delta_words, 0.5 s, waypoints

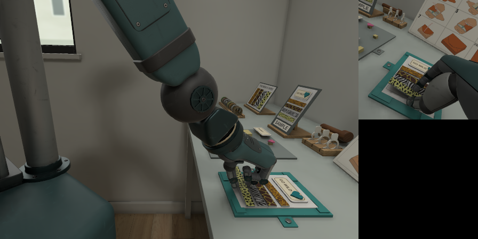R 131 230 352, 2 94 34, 100 -1 -1, 4, tips 15 33 124, 16 60 126, 7 44 70. Base. Camera 1107, 1 28 96, 100 -2 0

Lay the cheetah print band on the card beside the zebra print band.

R right 0 open 7t500496500i500505500m500500500 B500500500
